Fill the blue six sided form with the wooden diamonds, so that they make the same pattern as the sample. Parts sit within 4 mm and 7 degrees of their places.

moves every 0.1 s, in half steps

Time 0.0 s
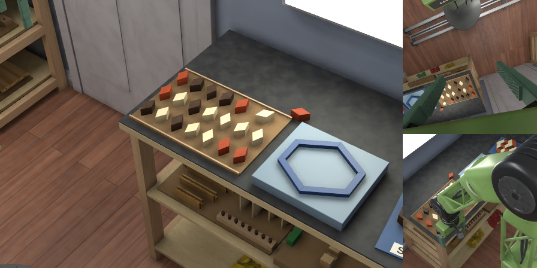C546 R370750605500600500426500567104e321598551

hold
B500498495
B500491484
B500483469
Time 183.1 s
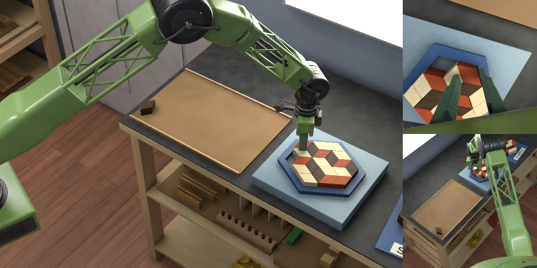C546 R564860588499600500513500599035e483719564

R500482500
R496468503
R473474513500498500500
R446492525500496500510
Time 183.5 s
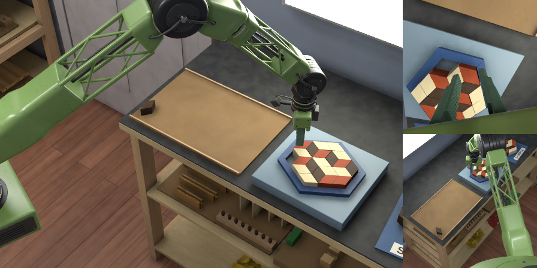C546 R560856590499600500512500599035e480715564

R421498537500494500500
R407500541500492500500
R404500543500490500500
R401500544500490500500
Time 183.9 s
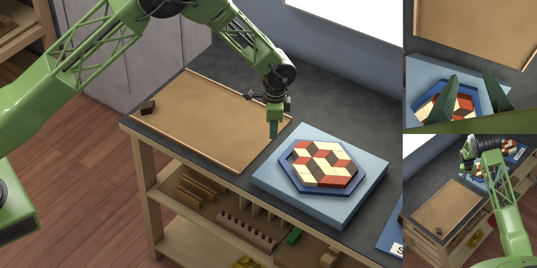C546 R540856600500600500505500600045e471706571

R400498546502492501500
R401500544501492503500
R401500544499490502500
R401500544499490502500
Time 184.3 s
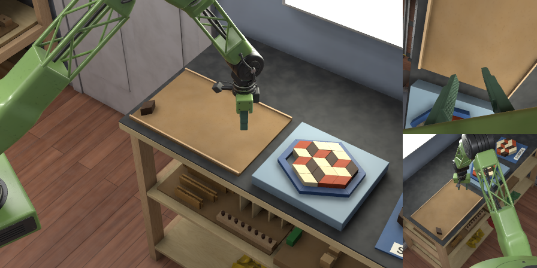C546 R518856610500600500498500600045e461698579

R401498544500492500500
R401500544500492500500
R400500546499490502500
R400500546501490503500
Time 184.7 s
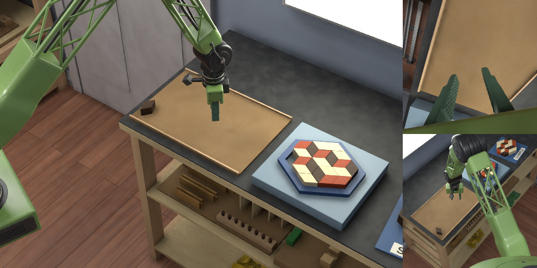C546 R496856620500600500491500600045e450692589

R401500544502490501500
R402500543500492500500
R401500544500492500500
R400500546500490500500
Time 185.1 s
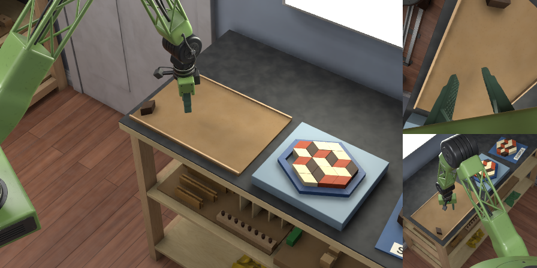C546 R474856630501600500484500599045e439688598

R401500544499490502500
R401500544501492503500
R405504542502492501500
R410508540500492500500
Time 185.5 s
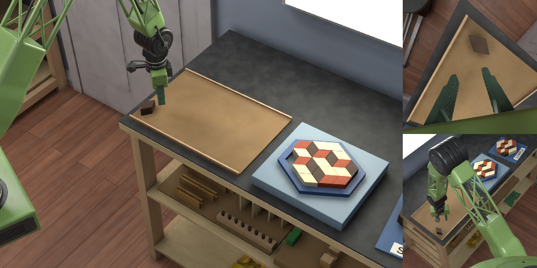C546 R453857640500600500478500597045e426685608

R427516533500494500500
R448520524500494500500
R474514511
hold
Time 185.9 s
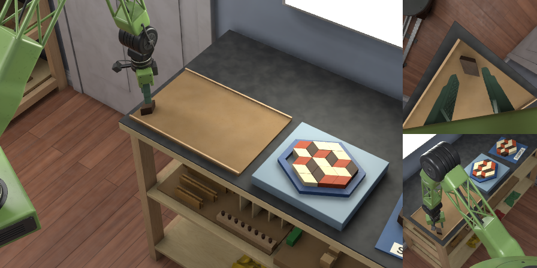C546 R444860644501600500474500597045e420687616

R500500500
hold
hold
hold
R500518500500498500500
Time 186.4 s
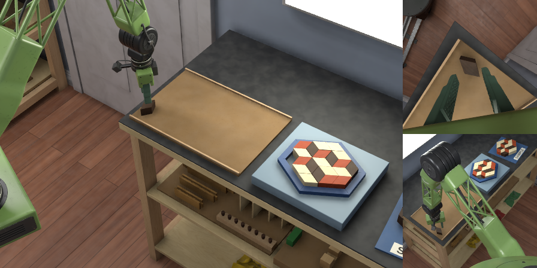C546 R444860644500600500475500597045e420687616

R500536500500496500500
R499544502
R499538502500498500500
R500526500
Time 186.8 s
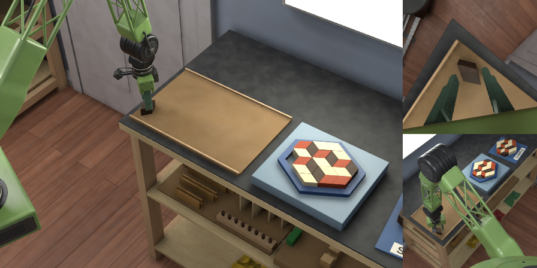C546 R443868644500600500472500596045e424693621

R500516500500498500500
R500506500
R500502500
R500502500500500500479
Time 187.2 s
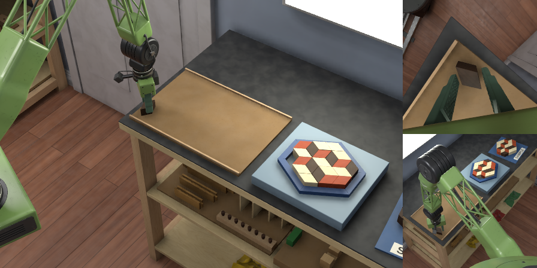C546 R444870645500600500471500596045e425695622

hold
R500500500
hold
hold
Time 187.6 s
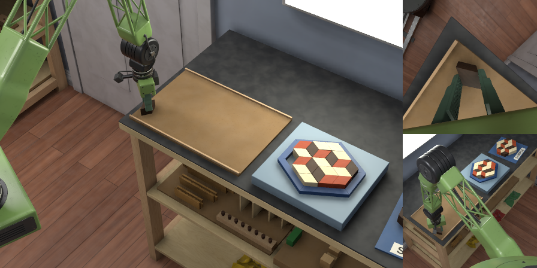C546 R444870644500600500471500596031e425695622

hold
R500494500
R500470500500500500490
R504444497
R524432486502496501500
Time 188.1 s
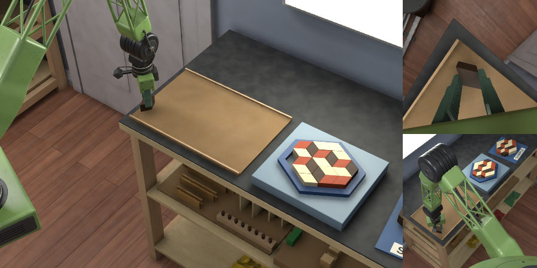C546 R444864644501600500472500596031e422690618

R549438472500492500500
R570450458499488502500
R580460452500486500500
R588480447500486500500
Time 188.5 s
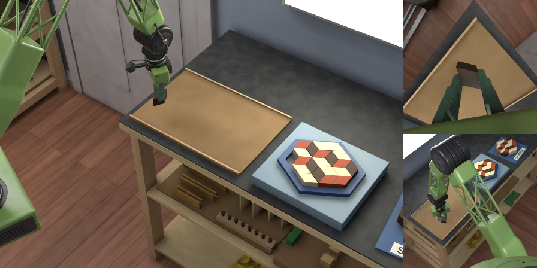C546 R458852636500600500463499593031e426682604

R590494446500486500500
R593500446498484499500
R593500446498484499500
R591500445500486500500
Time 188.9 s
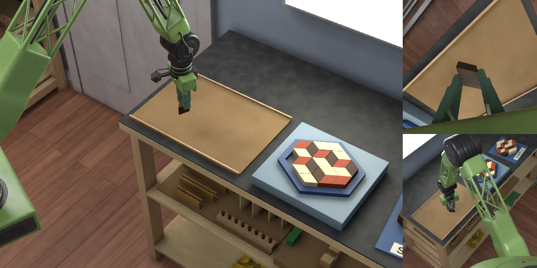C546 R478851624499600500453500588031e438684593

R593502446501486498500
R593500446499486497500
R592500447498486499500
R592500447500484500500
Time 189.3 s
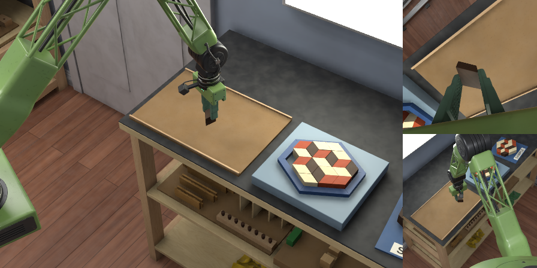C546 R498851611500600500443500582031e449688583

R593500446501484498500
R593500446501486498500
R593500446500486500500
R593502446498486499500
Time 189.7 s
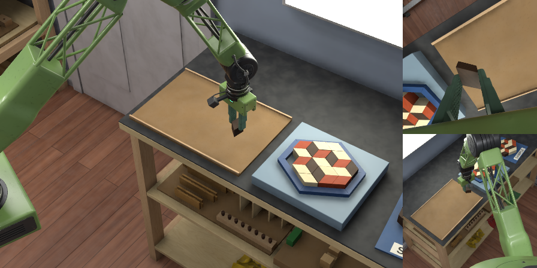C546 R519851599499600501434499575031e459693573

R591502445499486497500
R592500447501484498500
R592500447500484500500
R590502446498486499500
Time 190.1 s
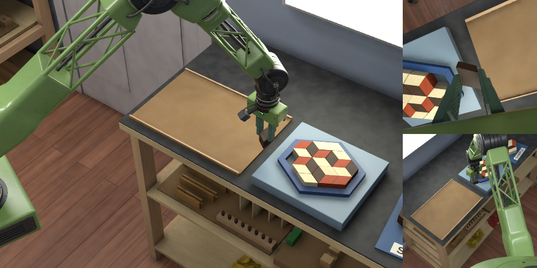C546 R539852587499600500426499567031e469699563

R584500450499488497500
R568504459501490498500
R552508471500492500500
R526506485
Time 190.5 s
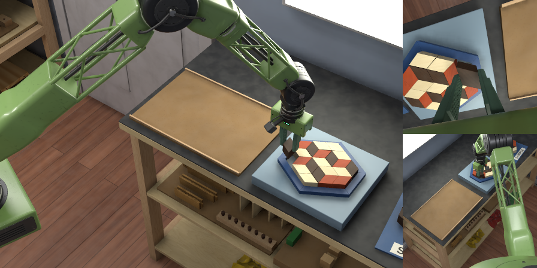C546 R554852578499600500420499561031e476706557

R507502495
hold
hold
R500514500501500498500
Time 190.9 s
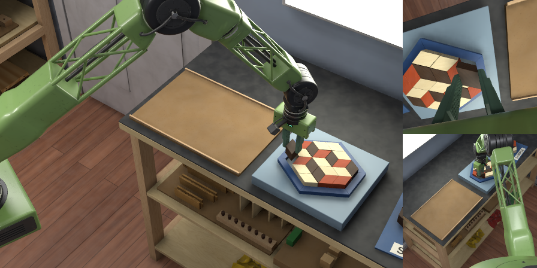C546 R555853577500600500420500560031e477707557

R500528500
R504528500
R506518501
R506514501
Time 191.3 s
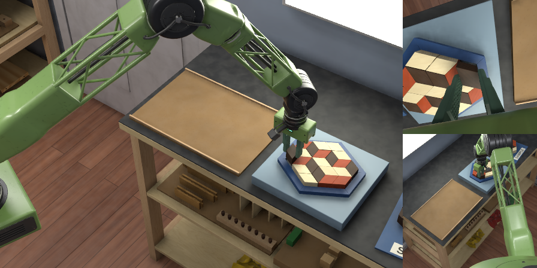C546 R556858577500600500420500560031e479710557

R502514501
R500510500
R500504500501500498510
R500504500500500500504
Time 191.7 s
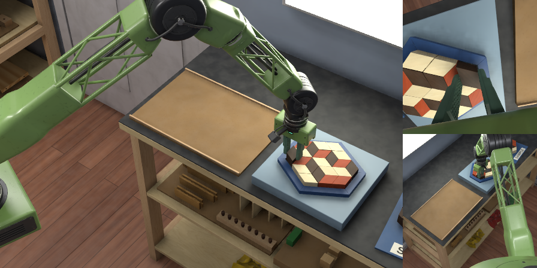C546 R556860577501600501420500560032e480711557

hold
hold
hold
hold
R500486500
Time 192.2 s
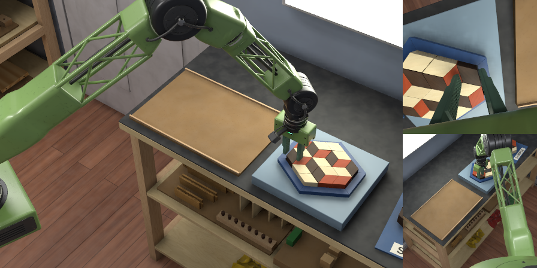C546 R556860577500600500420500560035e480712557

R500470500500500500540
R500454500500500500540
R500444500500500500540
R500430500500500500540
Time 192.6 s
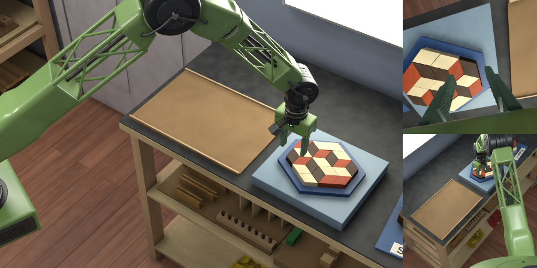C546 R556851577501600501420500560064e476706556

R500418500500500500540
R498420499
R500426500
R500440500
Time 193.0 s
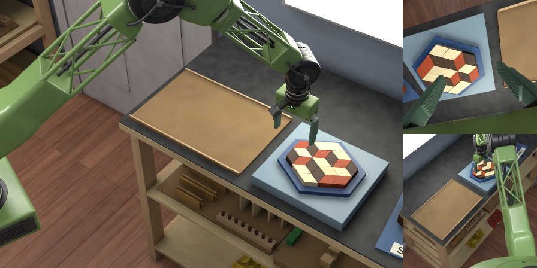C546 R556834577501600501420500560104e469697554

R500454500
R500476500
hold
hold
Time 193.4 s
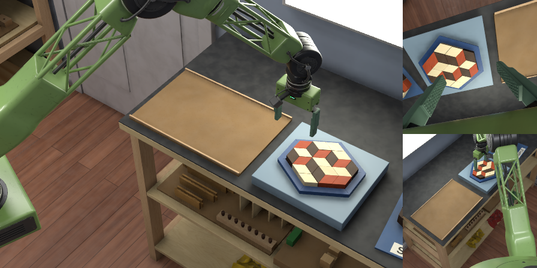C546 R556827577501600501420500560104e467694554

hold
hold
hold
hold
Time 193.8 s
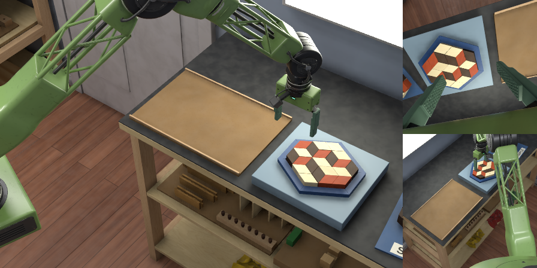C546 R556828577501600501420500560104e467694554

hold
hold
hold
hold
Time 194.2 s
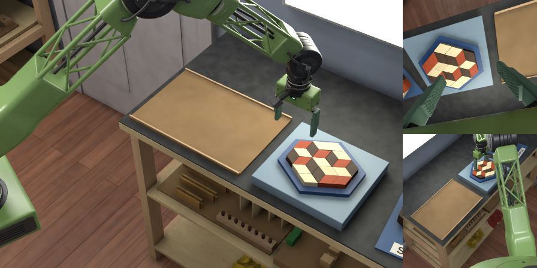C546 R556828577501600501420500560104e467694554

done
